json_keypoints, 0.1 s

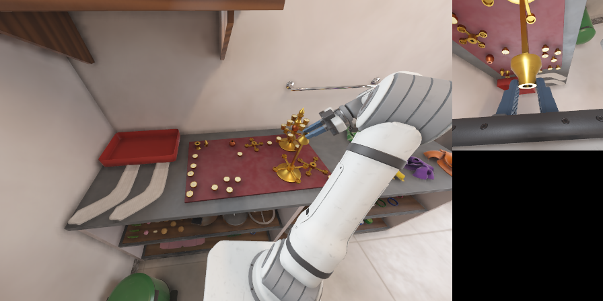R 525 -183 289, 4 70 -71, -100 5 0, 25. Base. Camera 5 152 691, 71 2 -70, 3 -100 0
{"arm": {"points": [520.2, -268.0, 374.3, 547.5, -184.7, 289.3, 502.1, -182.2, 289.3]}, "base": [0.0, 0.0, 0.000]}

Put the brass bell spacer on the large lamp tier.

{"arm": {"points": [520.3, -268.1, 359.0, 535.2, -184.0, 274.0, 514.7, -182.9, 274.0]}, "base": [0.2, 0.0, 0.000]}
